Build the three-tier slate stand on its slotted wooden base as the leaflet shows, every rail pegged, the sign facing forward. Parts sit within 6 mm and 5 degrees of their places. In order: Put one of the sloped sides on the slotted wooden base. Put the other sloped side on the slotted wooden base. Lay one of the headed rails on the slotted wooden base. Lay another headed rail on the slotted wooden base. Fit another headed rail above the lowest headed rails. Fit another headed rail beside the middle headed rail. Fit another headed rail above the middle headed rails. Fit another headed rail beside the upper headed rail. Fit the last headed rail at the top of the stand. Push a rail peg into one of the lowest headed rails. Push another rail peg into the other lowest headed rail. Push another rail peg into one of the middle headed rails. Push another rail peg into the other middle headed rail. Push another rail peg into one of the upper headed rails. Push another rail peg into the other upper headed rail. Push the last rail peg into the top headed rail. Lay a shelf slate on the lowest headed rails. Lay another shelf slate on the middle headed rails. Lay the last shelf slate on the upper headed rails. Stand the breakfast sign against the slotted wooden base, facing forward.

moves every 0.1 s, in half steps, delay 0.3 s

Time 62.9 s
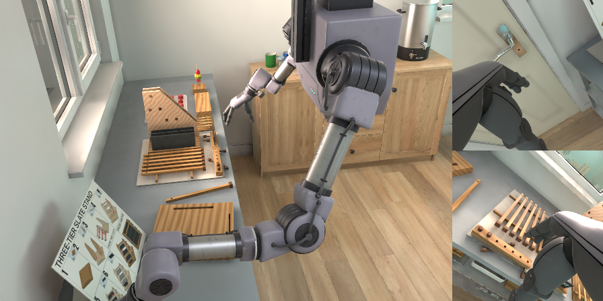C530 R504719693500600500400500490096t515488623i526605624m505606625r484606622l460602603e571619656 L432707403500600500600500509096t515512623i526395624m505394625r484394622l460398603e532660434

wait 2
Lr501511501l500502501
Lr504542494l505524507
Lr505563467l511553495
Lr504551447l512561467
Lr501523457l507539453
Lr500504478l502511465
Lr500501493l499498485
Lr500500495l500499494
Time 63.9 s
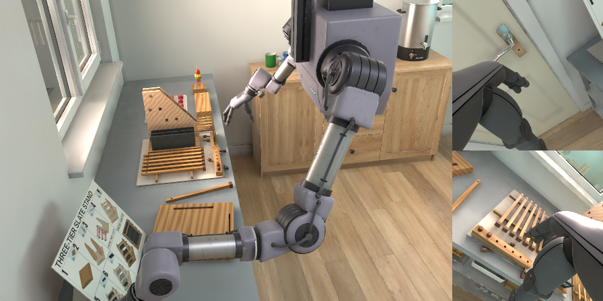C530 R504719693500600500400500490096t515488623i526605624m505606625r484606622l460602603e571619656 L432707403500600500600500510096t515512623i526395624m505394625r489457592l471451598e532660434

L499494504500492500500t500497501i500503501m500504500
L496484511500478500500t500493501i499507501m500507500
L494478517500468500500t500490501i499510501m500510500r500500499
L490474520500464500500t500489501i499510500m500511500
L490474520500462500500t500490500i499510500m500511500
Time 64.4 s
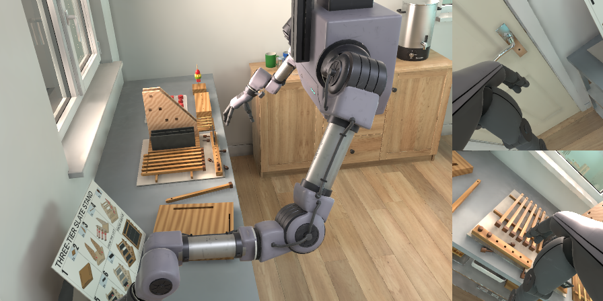C530 R504719693500600500400500490096t515488623i526605624m505606625r484606622l460602603e571619656 L432706403500600500599500510096t515512623i526395624m505394625r489460567l473462561e532660434

L490472520500460500500t500489500i499510500m500511500
L492472521498460499500t500489500i499511500m500511500
L492474521498462499500t500489500i499510500m500511500
L492474521500462500500t500489500i499510500m500511500
L490472520500460500500t500490500i499510500m500511500
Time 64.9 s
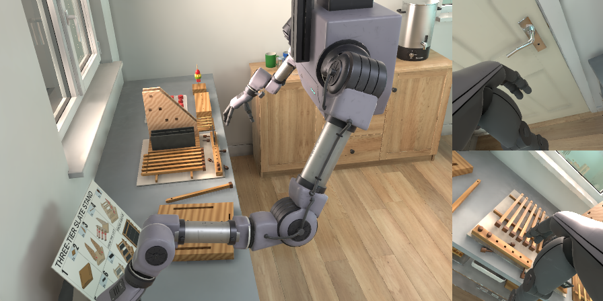C530 R504719693500600500400500490096t515488623i526605624m505606625r484606622l460602603e571619656 L430699409500600501590500544070t515496625i524412626m505411625r489460566l473462560e529662444

L490474520501460498500t500491500i499511500m500511500
L490474520501462498500t500490500i499506500m500505500
L492472521498462499500t500497500i499506500m500505500
L493474519498462499500t500496500
L492474521500460500500t500497499i500504499m500503499
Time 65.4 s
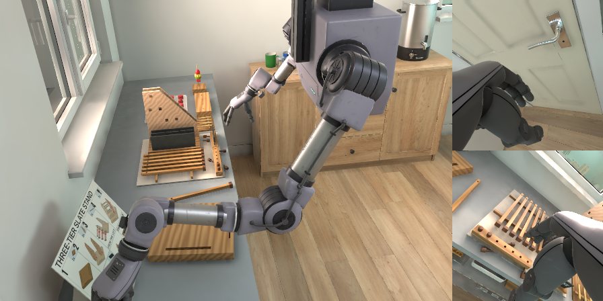C530 R504719693500600500400500490096t515488623i526605624m505606625r484606622l460602603e571619656 L428693413499600500571500570040t515481625i523426626m505427625r489460566l473462560e522661454

L490472520500460500500t501486497i499507498m500506498r500500498l500500498
L490472520500462500500t500499500i500500499m500501500r500499500l500500499
L490472520501462498500t500502501i500498501m500499501r500500501
L491474518501462498500i500496501r500500501l500500501
L492478516500466500500
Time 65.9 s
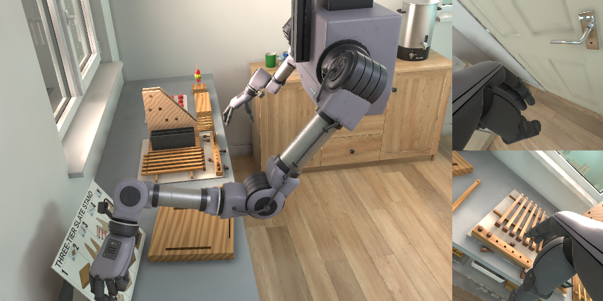C530 R504719693500600500400500490096t515488623i526605624m505606625r484606622l460602603e571619656 L426685419499600500538500592021t515471624i522436625m505435624r489460566l473462559e513656462

L496486511500478500500
hold
hold
hold
L500500500
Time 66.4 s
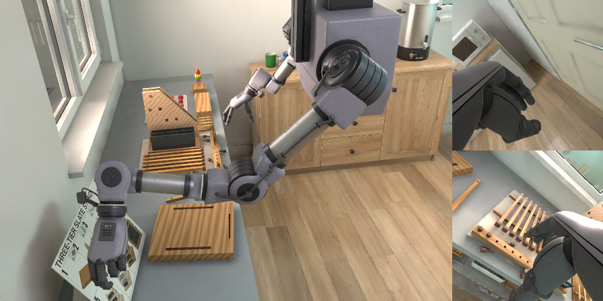C530 R504719693500600500400500490096t515488623i526605624m505606625r484606622l460602603e571619656 L424679423499600500508500600024t515473625i522434625m505434625r489460566l473462559e504648466

hold
R497504497
R494510489501502503500
R486518475504502506500
R478526462506504507500
R468532449507506509500
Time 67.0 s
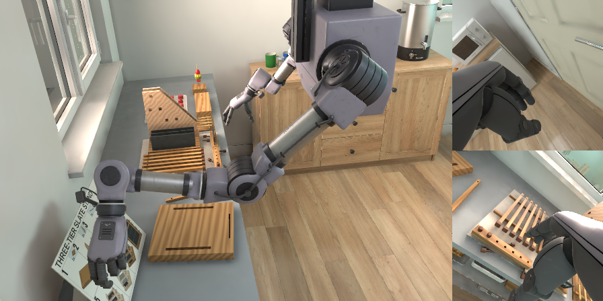C530 R504719692500600500400500490096t515488623i526605624m505606625r484606622l460602603e571619656 L424679424500600500508500600024t515473625i522434625m505434625r489460566l473462559e504648466

R460534436508506512500
R451534421510508512500
R441528407511510511500
R433520391510510508500
R427506382508510507500
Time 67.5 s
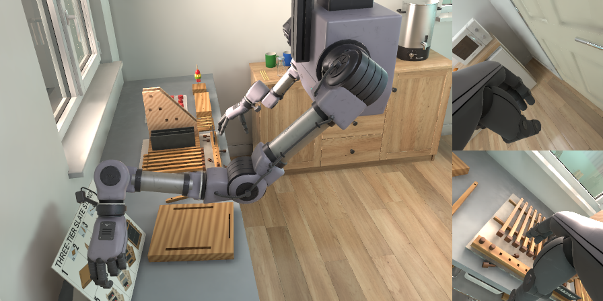C530 R496727680492599507400492495096t515488623i526605624m505606625r484606622l460602603e575627652 L424679424500600500508500600024t515473625i522434625m505434625r489460566l473462559e504648466

R422490374506510507500
R421474369505510504500
R424454364502508501500
R432438365499504497500
R441420364497502497500
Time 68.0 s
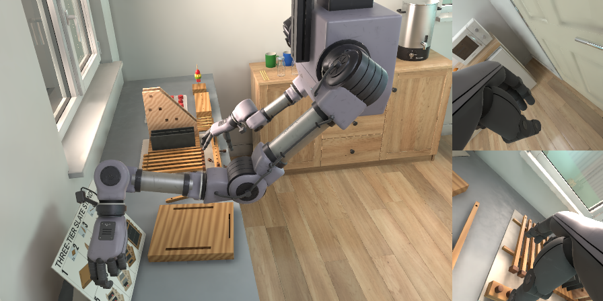C530 R476729649486598515401485504096t515488623i526605624m505606625r484606622l460602603e579645637 L424679424500600500508500600024t515473625i522434625m505434625r489460566l473462559e504648466

R454410373496500494500
R465400379492496493500
R478398391491492495500
R490398404491490495500
R501402415491488495500
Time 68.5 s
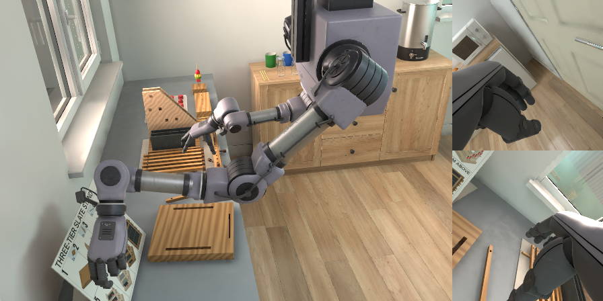C530 R461709614489598514401488507096t515488623i526605624m505606625r484606622l460602603e573664613 L424679424500600500508500600024t515473625i522434625m505434625r489460566l473462559e504648466

R508412428491486495500
R515422439491486495500
R516438453493488497500
R514450465494490498500
R513466477496492499500
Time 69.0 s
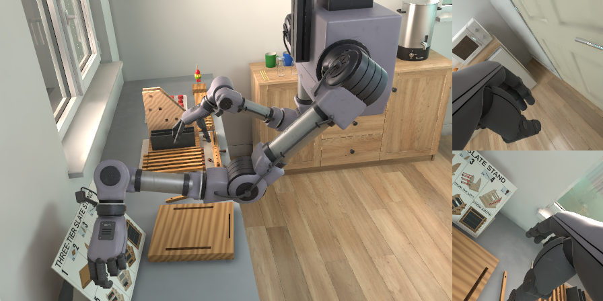C530 R460683590491599506400492497096t515488623i526605624m505606625r484606622l460602603e562672590 L424679424500600500508500600024t515473625i522434625m505434625r489460566l473462559e504648466

R508480486
R505490493498498499500
R501498498
hold
hold
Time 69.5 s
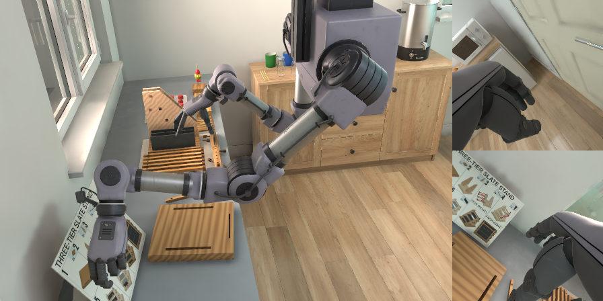C530 R463673582492600502401492490096t515488623i526605624m505606625r484606622l460602603e556674579 L424679424500600500508500600024t515473625i522434625m505434625r489460566l473462559e504648466

hold
B500499500
B500496500
B499492501
B499488501
B498485501
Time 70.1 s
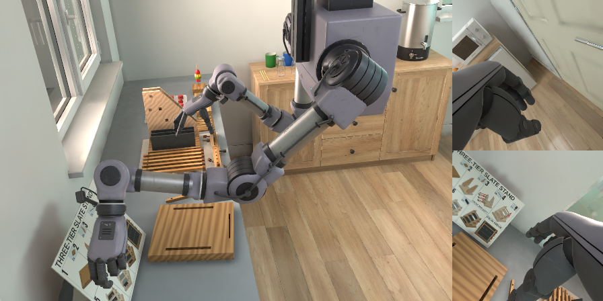C530 R463673583492600501401492490096t515488623i526605624m505606625r484606622l460602603e556674580 L424679424500600500508500600024t515473625i522434625m505434625r489460566l473462559e504648466

B498482501
B498478502
B498474502
B497470502
B497467503
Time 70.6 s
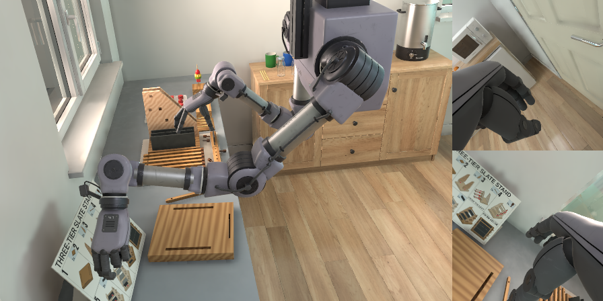C530 R463673590492600501401492490096t515488623i526605624m505606625r484606622l460602603e556674586 L424679431500600500508500600024t515473625i522434625m505434625r489460566l473462559e504648473

B497464503
B497460503
B496457503
B496454504
B495452504
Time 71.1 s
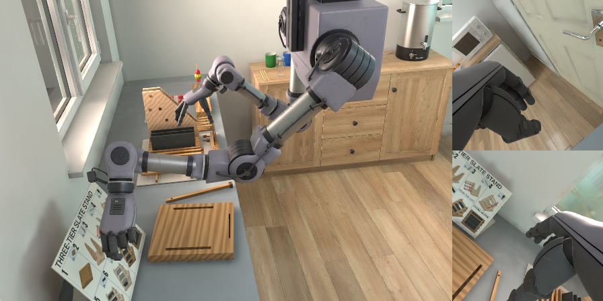C530 R462673606492600501401492489096t515488623i526605624m505606625r484606622l460602603e555674602 L425678447500600500507500600024t515473625i522434625m505434625r489460566l473462559e504648488

B495448504
B495445504
B495442505
B495441505
B495439505
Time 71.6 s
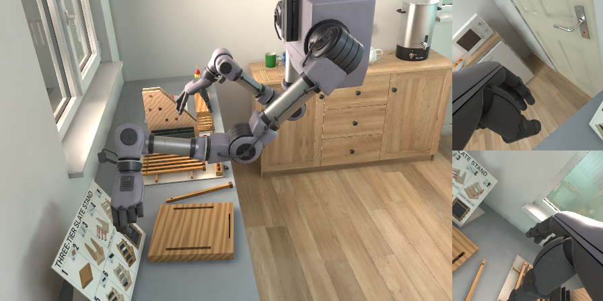C530 R461673630492600501401492487096t515488623i526605624m505606625r484606622l460602603e554674627 L426678470500600500505500600024t515473625i522433625m505434625r489460566l473462559e505648512

B494437505
B494433505
B494432505
B494430505
B494429506
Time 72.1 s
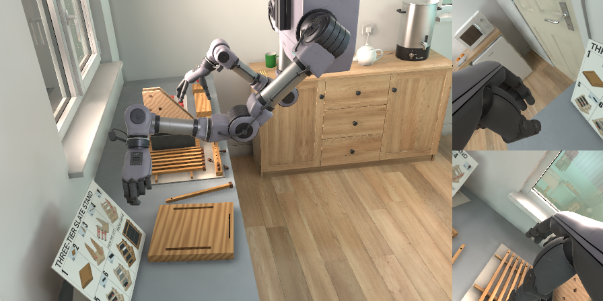C530 R459673658492600501401492486096t515488623i526605624m505606625r484606622l460602603e551674659 L426678497500600500504500600024t515473625i522433625m505434625r489460566l473462559e505648544

B493428506
B493427506
B493424506
B494423506
B493423506
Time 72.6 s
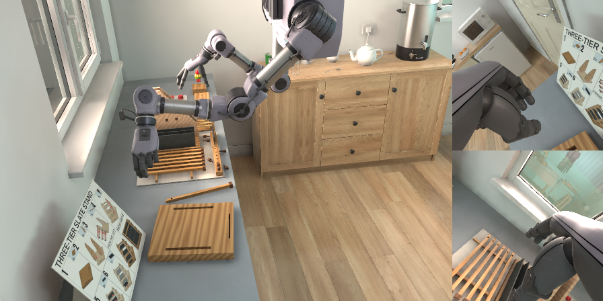C530 R456673693492600501402492484096t515488623i526605624m505606625r484606622l460602603e548674696 L426679532500600500502500600024t515473625i522433625m505434625r489460566l473462559e504648580

B493422506
B493422506
B493421506
B493423506
B493422506
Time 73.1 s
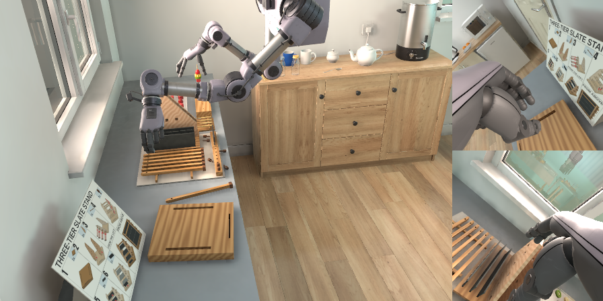C530 R451673735492600500402492481096t515488623i526605624m505606625r484606622l460602603e544674736 L426679574500600500499500600024t515473625i522433625m505434625r489460566l473462559e502648619

B493422506
B493422506
B494425506
B494424507
B494426506
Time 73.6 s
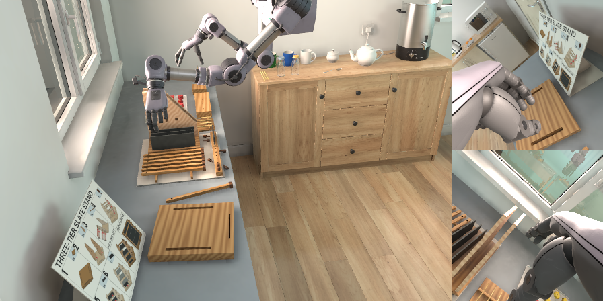C530 R446673771492600500402492479096t515488623i526605624m505606625r484606622l460602603e539674778 L424678608500600500497500600024t515473625i522433625m505434625r489460566l473462559e499648660

B493427506
B493429505
B494430505
B494432505
B494434506
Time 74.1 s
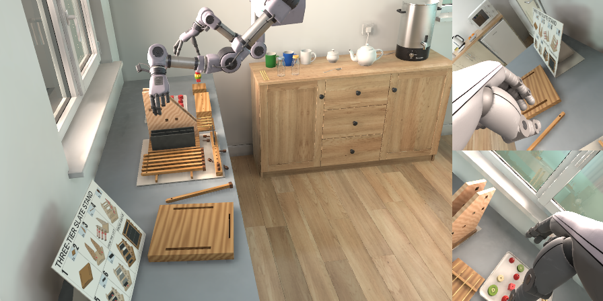C530 R440673811492600500403492477096t515488623i526605624m505606625r484606622l460602603e532674817 L422679649500600500495500600024t515473625i522433625m505434625r489460566l473462559e496648698

B494437505
B495439505
B495441505
B495442505
B495446504
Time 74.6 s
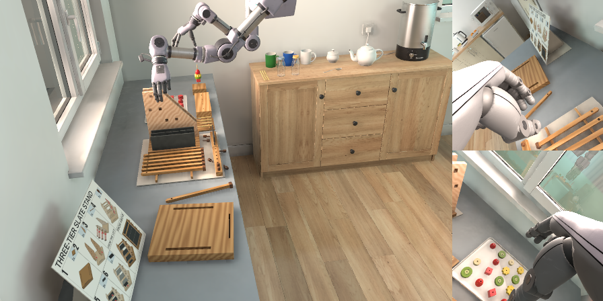C530 R434673845492600500403492475096t515488623i526605624m505606625r484606622l460602603e526674853 L419679682500600500493500600024t515473625i522433625m505434625r489460566l473462559e492648733

B495448504
B495450504
B496453503
B496457503
B496460503
